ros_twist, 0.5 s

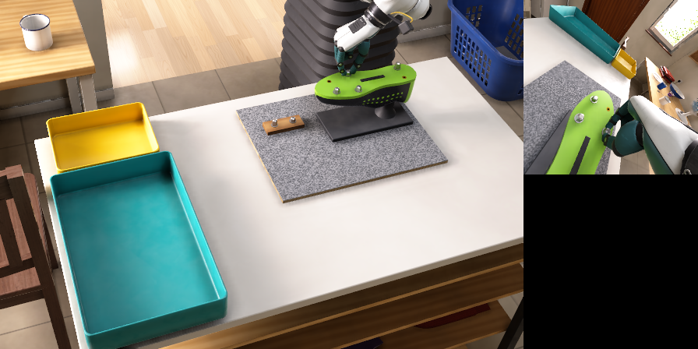R 532 -360 1011, 0 0 -100, -19 -98 0, 1, tips 15 35 124, 16 57 125, 7 45 63, -10 42 56, -22 42 51. Base. Camera 1707 -1240 2097, -62 34 -71, 45 89 4

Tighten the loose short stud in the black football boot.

twist: {linear: {x: 0.000, y: -0.001, z: 0.001}, angular: {x: 0.01, y: 0.00, z: 1.02}}
gripper: {position: 0.012}
thumb: {thumb_x: -0.001, thumb_y: -0.023, thumb_z: 0.003}
index: {index_x: -0.002, index_y: 0.024, index_z: 0.003}
middle: {middle_x: 0.000, middle_y: -0.003, middle_z: 0.009}
ring: {ring_x: 0.001, ring_y: -0.003, ring_z: 0.009}
little: {little_x: 0.000, little_y: -0.002, little_z: 0.004}
cmd_vel: {linear: {x: 0.000, y: 0.000}, angular: {z: 0.000}}
